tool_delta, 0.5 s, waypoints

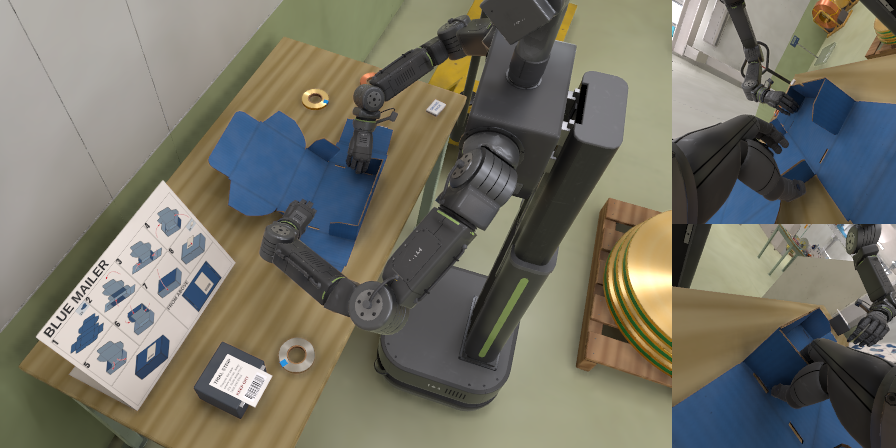R 82 1303 1052, -11 99 -4, -9 -5 -99, 0, tips 13 34 104, 18 44 106, 3 43 104, -10 35 101, -23 40 92. L -76 1235 820, -10 91 41, -54 29 -79, 46, tips 12 -10 105, 18 -68 105, 3 -69 106, -11 -69 102, -23 -71 92. Base. Camera 1328, 1 83 55, 100 -1 0

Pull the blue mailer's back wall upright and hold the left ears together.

R501499502500499500500t499523489i497484493m501489493r500499500l500500500 L490494538497501501463t501480498i500516499m500513499r500511500l500513500 B500500500
